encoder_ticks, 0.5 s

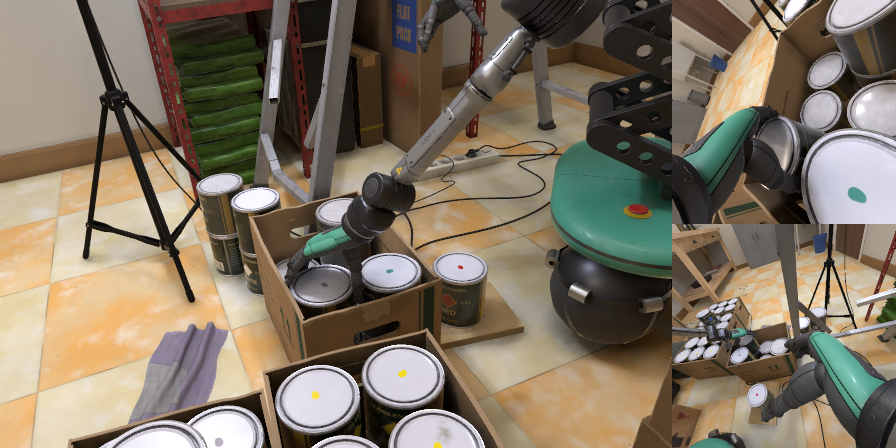R joints 27 34 -24 121 63 -55 26, 466 -12 542, -33 68 -65, 93 37 -8, 96, tips 15 -12 123, 21 106 124, 4 106 125, -13 107 122, -28 104 102. L joints 57 44 -73 39 31 1 35, 562 482 228, 2 21 -98, -99 10 0, 96, tips 14 7 124, 22 -110 120, 4 -111 124, -11 -112 119, -28 -103 103. Torso joints 15. Camera 235 1124 791, 37 -77 -52, -92 -39 -8
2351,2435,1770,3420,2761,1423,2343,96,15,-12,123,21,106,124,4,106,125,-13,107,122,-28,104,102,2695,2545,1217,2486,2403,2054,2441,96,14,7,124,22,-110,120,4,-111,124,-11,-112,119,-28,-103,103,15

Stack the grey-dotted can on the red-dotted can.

2349,2435,1770,3419,2763,1425,2340,96,15,-12,123,21,106,124,4,106,125,-13,107,122,-28,104,102,2567,2437,1634,2571,2117,1825,2499,87,9,-21,123,19,-94,124,5,-88,126,-8,-98,123,-28,-105,102,15
